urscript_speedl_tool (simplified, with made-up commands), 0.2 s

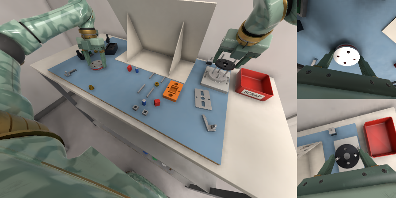R 317 224 365, 22 90 38, 87 0 -50, 73. L -273 299 469, -4 97 -24, 98 -1 -18, 74. Base. Head 30 52. Camera 328, 0 79 62, 100 0 0

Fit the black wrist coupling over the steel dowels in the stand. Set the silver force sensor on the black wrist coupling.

right: speedl(in_tool([-0.046, 0.001, 0.088, 0.00, 0.00, 0.00]), a=5)
right: rq_move(109)
left: speedl(in_tool([0.000, 0.000, 0.000, 0.00, 0.00, 0.00]), a=5)
left: rq_move(109)
set_base([0.000, 0.000, 0.00])
set_head([0.00, 0.00])
